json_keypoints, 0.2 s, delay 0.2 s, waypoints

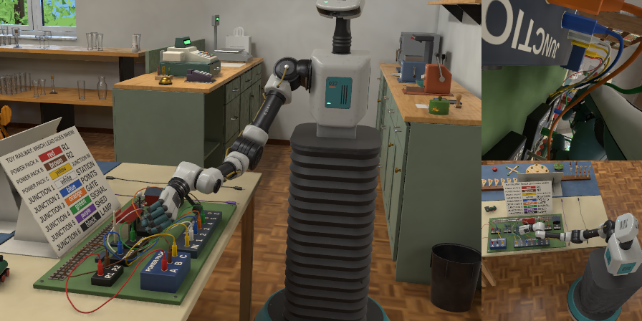R 687 -497 821, 49 -74 -46, 82 57 -2, 11, tips 18 28 107, 17 66 108, 7 44 74, -10 41 65, -21 39 60. Base. Camera 2065 21 1416, -95 -17 -26, -18 98 2
{"arm": {"points": [627.2, -408.5, 876.4, 673.6, -505.9, 821.6, 699.5, -488.1, 820.9], "thumb": [17.7, 28.3, 106.7], "index": [17.4, 65.6, 107.7], "middle": [6.6, 43.9, 74.0], "ring": [-9.7, 40.9, 65.0], "little": [-21.5, 39.3, 59.7]}, "base": [0.0, 0.0, 0.000]}

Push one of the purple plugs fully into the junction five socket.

{"arm": {"points": [617.7, -396.6, 910.6, 665.4, -493.8, 856.4, 691.1, -475.8, 855.9], "thumb": [17.7, 28.7, 106.6], "index": [16.6, 65.6, 108.1], "middle": [6.6, 43.9, 74.2], "ring": [-9.7, 39.9, 66.0], "little": [-21.0, 39.5, 58.8]}, "base": [0.1, 0.1, 0.000]}
